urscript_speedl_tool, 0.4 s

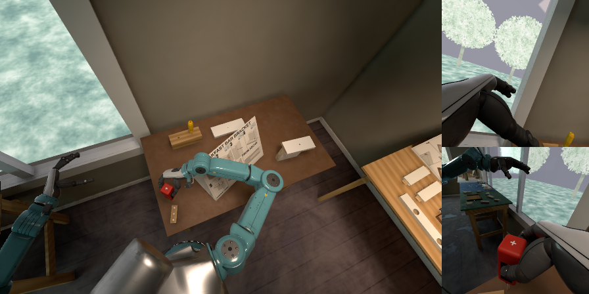R -165 889 230, -23 81 -53, -90 3 44, 36, tips 16 20 125, 22 71 125, 4 71 125. L -470 759 278, 69 38 62, 58 23 -78, 96, tips 15 10 123, 21 -103 125, 4 -104 125. Base. Camera 1910, 7 89 45, 100 -7 0

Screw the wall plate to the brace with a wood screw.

speedl(in_tool([0.013, -0.025, 0.076, 0.04, -0.03, -0.16]), a=5) # right
rq_move(199) # right
set_thumb([0.000, 0.000, 0.000]) # right
set_index([0.000, 0.000, 0.000]) # right
set_middle([0.000, 0.000, 0.000]) # right
speedl(in_tool([0.000, 0.000, 0.000, 0.00, 0.00, 0.00]), a=5) # left
rq_move(0) # left
set_thumb([0.000, 0.000, 0.000]) # left
set_index([0.000, 0.000, 0.000]) # left
set_middle([0.000, 0.000, 0.000]) # left
set_base([0.000, 0.000, 0.000])
